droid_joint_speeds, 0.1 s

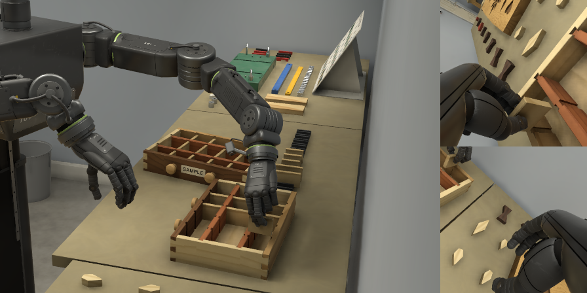R joints 104 68 -94 114 78 -64 35, 523 -255 217, 0 1 -100, 96 27 0, 39, tips 13 14 104, 18 65 106, 3 65 105, -10 66 103, -23 67 91. L joints 89 14 -103 50 119 -42 -57, 686 17 98, 27 3 -96, -23 97 -3, 3, tips 12 -32 104, 19 -47 106, 5 -48 105, -8 -36 47, -18 -35 43. Torso joints 730. Base. Camera 1162 -1037 720, -45 81 -38, 87 50 4

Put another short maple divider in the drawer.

[0.00, 0.00, 0.00, 0.00, 0.00, 0.00, -0.01, 0.52, 0.000, 0.000, 0.000, 0.000, 0.000, 0.000, 0.000, 0.000, 0.000, 0.000, 0.000, 0.000, 0.000, 0.000, 0.000, -0.10, -0.07, 0.12, -0.21, 0.11, -0.13, -0.15, 1.00, 0.000, 0.000, 0.000, 0.000, 0.000, 0.000, 0.000, 0.000, 0.000, 0.000, 0.000, 0.000, 0.000, 0.000, 0.000, 0.000, 0.000, 0.000, 0.00]
